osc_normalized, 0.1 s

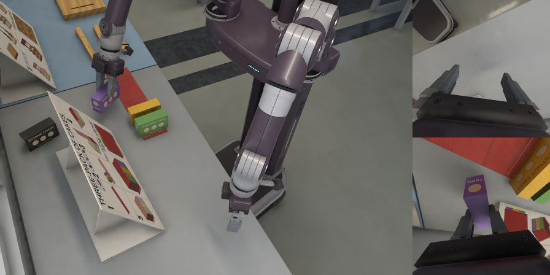R 517 -257 955, 35 13 -93, -37 93 -1, 36. L 497 357 971, 4 -5 -100, 72 70 0, 94. Base. Camera 917 642 1888, -45 -44 -78, -75 66 6

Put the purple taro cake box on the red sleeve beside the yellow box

[0.003, 0.010, 0.000, 0.000, 0.000, 0.000, 0.29, 0.000, 0.000, 0.000, 0.000, 0.000, 0.000, -1.00, 0.000, 0.000, 0.000]
